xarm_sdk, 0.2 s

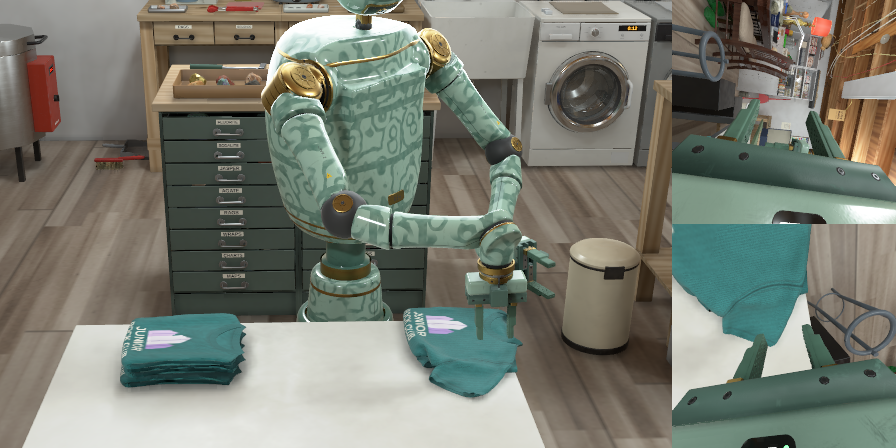R 548 -214 891, 3 4 -100, 76 64 5, 48. L 525 43 902, 90 -43 4, -6 -4 100, 63. Base. Camera 1360 -1685 1803, -59 71 -38, 77 64 1
right.set_servo_cartesian([547.9, -213.8, 891.4, 176.9, -0.7, 130.2])
right.set_gripper_position(367)
left.set_servo_cartesian([524.7, 43.4, 902.2, 87.6, -3.7, 64.6])
left.set_gripper_position(483)
base.move(0.0, 0.0, 0.0)

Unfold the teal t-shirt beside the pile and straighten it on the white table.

right.set_servo_cartesian([547.8, -213.6, 891.4, 176.9, -0.7, 130.2])
left.set_servo_cartesian([511.7, 51.8, 890.7, 87.7, -2.6, 55.4])
base.move(0.1, -0.1, 0.0)
